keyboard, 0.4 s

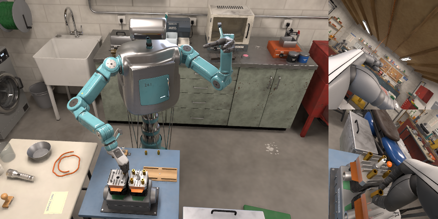R -203 1029 806, 0 100 0, 66 0 -75, 7, tips 16 31 124, 16 62 125, 7 45 70. L 222 463 1017, -80 -5 -60, -59 27 76, 96, tips 15 12 123, 21 -106 124, 4 -106 125. Base. Camera 2015, 0 62 78, 100 0 0

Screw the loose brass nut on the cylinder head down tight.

R> x7 thumb -14 7 0 index 13 -6 0
